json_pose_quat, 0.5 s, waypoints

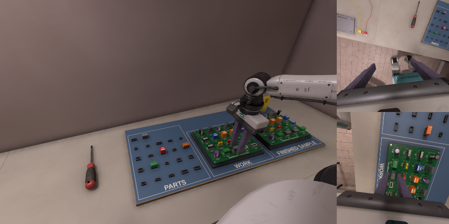R 285 -556 62, 0 0 -100, 91 -41 0, 30. L 350 130 394, 0 0 -100, 0 -100 0, 128. Base. Head -42 34. Camera 135 -60 526, 61 -56 -57, -68 -74 0
{"right": {"position": [0.285, -0.556, 0.062], "rotation": [0.001, -0.840, -0.543, 0.000], "gripper": 0.030}, "left": {"position": [0.350, 0.130, 0.394], "rotation": [0.000, 1.000, 0.000, 0.000], "gripper": 0.128}, "base": [0.000, 0.000, 0.000], "head": [-0.741, 0.601]}

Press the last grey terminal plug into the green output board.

{"right": {"position": [0.325, -0.530, 0.089], "rotation": [0.001, -0.841, -0.541, 0.002]}, "left": {"position": [0.350, 0.129, 0.394]}, "head": [-0.740, 0.601]}
